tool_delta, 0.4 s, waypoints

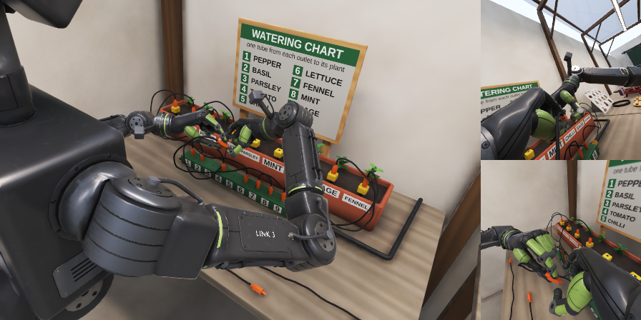R -4 464 750, -65 75 -13, -18 1 98, 26, tips 16 18 107, 16 75 108, 6 44 74, -10 40 66, -22 39 59. L -19 444 744, 81 54 -23, -58 80 -15, 0, tips 16 -37 124, 17 -59 125, 7 -45 63, -10 -42 56, -22 -42 51. Base. Camera 664, 4 56 83, 100 -8 0

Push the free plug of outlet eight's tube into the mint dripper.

R470475462499500501501t500500500i501501500m500500500r500500500l500500500 L499498501500500500500t502482493i502518493m500501501r500500500l501501501 B501500500
